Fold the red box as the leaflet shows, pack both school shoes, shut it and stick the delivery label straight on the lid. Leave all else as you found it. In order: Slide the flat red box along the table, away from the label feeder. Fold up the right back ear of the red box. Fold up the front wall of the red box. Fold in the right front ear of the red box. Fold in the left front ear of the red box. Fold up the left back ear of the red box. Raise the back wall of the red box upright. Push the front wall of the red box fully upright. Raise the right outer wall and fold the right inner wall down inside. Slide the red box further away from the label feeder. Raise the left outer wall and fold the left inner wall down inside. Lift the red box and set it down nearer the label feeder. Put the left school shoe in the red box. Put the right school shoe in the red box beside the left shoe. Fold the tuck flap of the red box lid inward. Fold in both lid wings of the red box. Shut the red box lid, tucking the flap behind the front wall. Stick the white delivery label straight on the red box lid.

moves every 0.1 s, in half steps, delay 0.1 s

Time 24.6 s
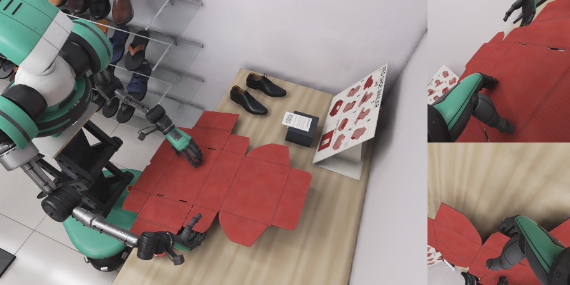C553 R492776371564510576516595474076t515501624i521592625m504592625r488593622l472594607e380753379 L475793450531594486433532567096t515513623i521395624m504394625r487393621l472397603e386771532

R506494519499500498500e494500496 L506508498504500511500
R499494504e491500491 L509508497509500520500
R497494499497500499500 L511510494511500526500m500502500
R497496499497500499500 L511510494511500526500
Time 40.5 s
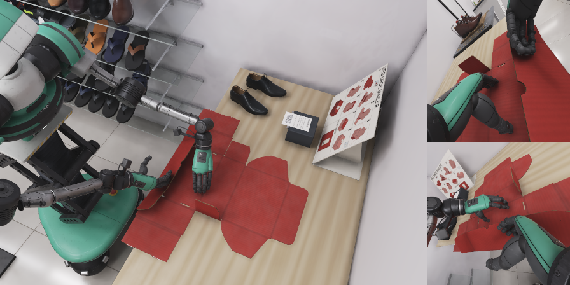C553 R451772429532535588579542455076t515501624i521593625m505592625r488590622l473592608e365699351 L488793428502600497509503600096t514512622i521394624m504394625r487393621l472397603e421741492

Rr499511498l499505498
Rl499506498
Rr499511498 Lm502513502
Lt500495501
Rm499503499r500511497
Rl500506497
Rm499502499
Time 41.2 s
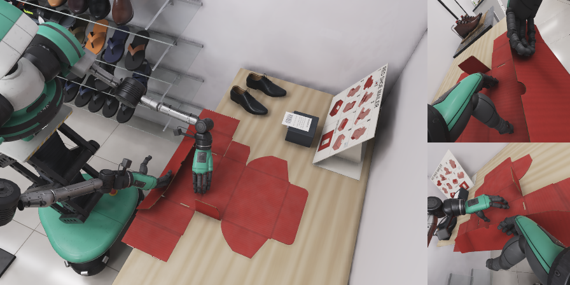C553 R451772429532535588579542455077t515501624i521593625m504593625r488591621l472593608e365699351 L489793428502600497510503600096t514512622i521394624m504394625r487393621l472397603e421741492

R512506492501500496500r499512498
R504506494502498493500l499506497e488520489
R482502504505494484500 Lt500495501
R449500517511490471500m500501500r499511498
R425502527517488463500m501498500l499502499 Lm501512502
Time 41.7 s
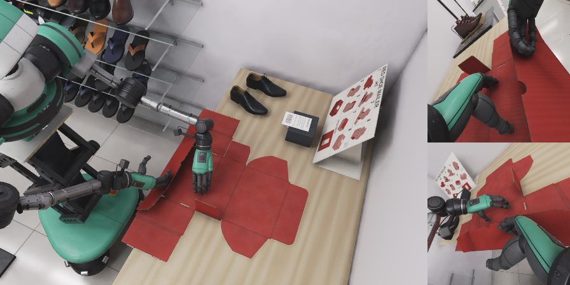C553 R450772429533532589582538457078t515501624i521593625m503595625r488596621l473595607e363703349 L489793428502600497510503599096t515512622i521394624m505394625r487393621l472397603e421742492

R420512531522492463500r499502500l500499500e390644480
R429528528523498467500r499500500e404628502
R437542525523502473500m500499501r500493501e424606519
R440546516518502479500r501491501l499502499 Lm501511502
